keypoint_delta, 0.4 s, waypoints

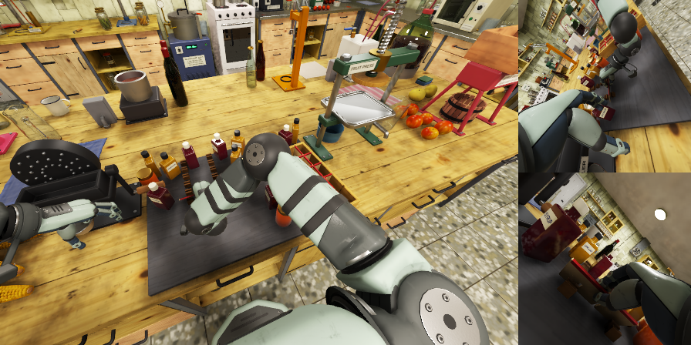R -208 569 381, -27 83 49, -31 -56 77, 0, tips 12 33 104, 20 46 105, 5 46 105, -8 34 49. L -364 422 179, 0 100 1, -59 0 -81, 70, tips 12 2 105, 20 -80 105, 6 -81 105, -8 -34 55. Base. Head -21 50. Camera 629, 0 77 64, 100 0 0

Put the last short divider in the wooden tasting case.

R496473510508511480507514482t501507498i499495498m500497498r500501498 L499500500499500497506500503t500500500i500500500m500499500r500500499 B500499500 E501500
